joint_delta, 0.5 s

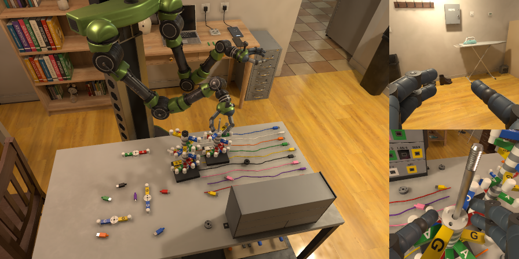R joints -35 32 96 -47 -88 143, 638 -68 952, 29 -82 -50, -87 -44 22, 40, tips 0 -29 145, 12 27 147, -12 29 147. L joints 28 9 141 34 -71 68, 570 437 1099, 81 58 -2, 58 -81 -14, 43, tips 0 31 145, 12 -30 146, -12 -30 146. Torso joints 460. Base. Camera 1066 -825 1837, -42 56 -72, 78 62 2

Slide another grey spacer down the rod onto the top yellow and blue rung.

R473537500483459487504t500498500i500502500m500501500 L501500500501500500501t500500500i500500500m500501500 B500500500
